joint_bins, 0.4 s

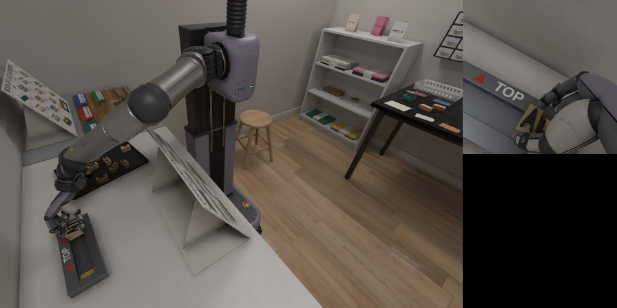R joints 92 50 -55 86 -46 57 119, 181 -657 848, 48 11 -87, -2 -99 -13, 19, tips 12 17 104, 12 60 105, 5 37 53, -9 36 46. Torso joints 819. Base. Camera 705 -529 1416, -60 49 -63, 61 79 4

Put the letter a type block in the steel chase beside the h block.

122 127 140 136 159 128 97 14 128 128 128 128 128 128 128 128 128 128 128 128 128 128 128 128
